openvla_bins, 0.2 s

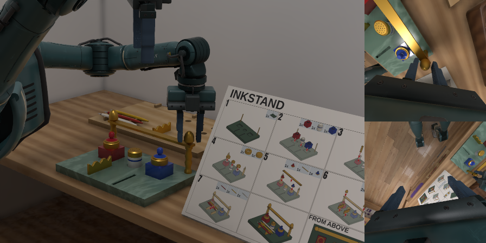R -67 -125 1034, -3 95 32, -17 -32 93, 110. L 17 36 1460, -4 95 32, 100 1 9, 33. Base. Camera 613, 3 -95 -32

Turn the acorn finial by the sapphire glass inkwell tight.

128 128 128 128 128 128 255 127 128 128 130 72 109 49 128 128 128
